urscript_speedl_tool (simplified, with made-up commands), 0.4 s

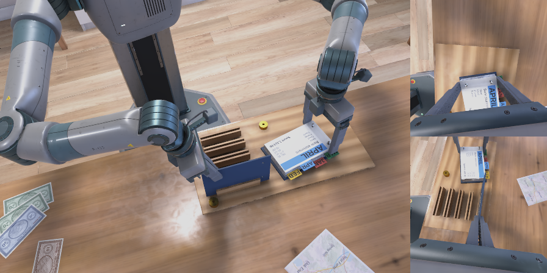R -57 758 430, 33 94 8, 24 0 -97, 3. L 231 826 577, 1 100 0, 45 0 -90, 104. Base. Camera 868, -9 81 58, 99 11 0

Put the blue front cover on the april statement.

right: speedl(in_tool([0.000, 0.000, 0.000, 0.00, 0.00, 0.00]), a=5)
right: rq_move(255)
left: speedl(in_tool([0.000, 0.000, 0.000, 0.00, 0.00, 0.00]), a=5)
left: rq_move(19)
set_base([0.000, 0.000, 0.000])
